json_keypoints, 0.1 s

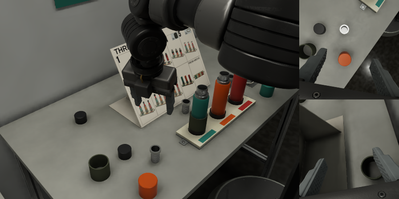R 657 -160 163, 17 73 -66, 92 -37 -17, 78. L 436 379 273, -2 -27 -96, -100 9 0, 74. Base. Camera 265 910 687, 26 -77 -58, -95 -32 0
{"right": {"points": [636.1, -247.1, 242.4, 612.0, -141.9, 170.8, 701.4, -177.6, 154.7]}, "left": {"points": [438.3, 411.5, 388.1, 389.2, 383.0, 272.5, 482.6, 374.8, 272.8]}, "base": [0.0, 0.0, 0.000]}

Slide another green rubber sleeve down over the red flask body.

{"right": {"points": [653.8, -252.4, 191.0, 628.7, -149.1, 116.9, 722.5, -175.8, 112.3]}, "left": {"points": [438.3, 411.5, 388.1, 389.2, 382.9, 272.4, 482.6, 374.8, 272.8]}, "base": [-0.1, 0.0, 0.000]}
